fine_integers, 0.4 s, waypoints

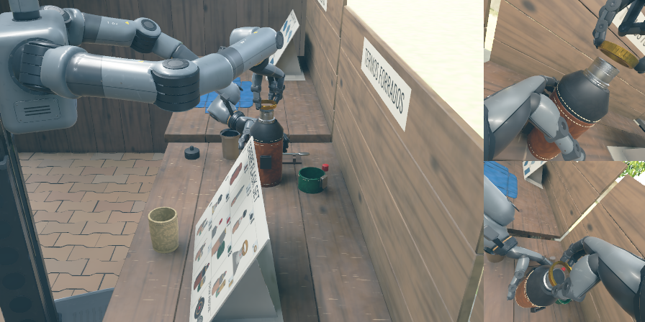R 651 -53 262, 0 0 -100, 87 50 0, 50, tips 17 12 124, 26 78 125, 6 79 124, -14 43 57. L 649 -44 114, -11 -92 -37, -99 12 0, 96, tips 17 24 116, 30 -117 117, 6 -118 118, -19 -118 115. Base. Camera 176 -1299 750, 27 85 -46, 95 -31 -1
65094,-5260,26163,15713,27145,-3,5045,1655,1153,12361,2639,7815,12469,560,7880,12441,-1356,4297,5675,64886,-4402,11447,13754,-15451,9325,9600,1682,2360,11635,3028,-11697,11739,560,-11806,11834,-1909,-11764,11459,0,0,0

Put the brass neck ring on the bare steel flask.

65129,-5279,26152,15718,27152,-2,3546,1941,4557,11564,2539,6114,12169,560,6146,11946,-1348,4306,5677,64787,-5397,10984,13828,-15421,9363,9600,1687,2376,11671,2989,-11718,11730,560,-11823,11829,-1872,-11765,11463,6,2,4
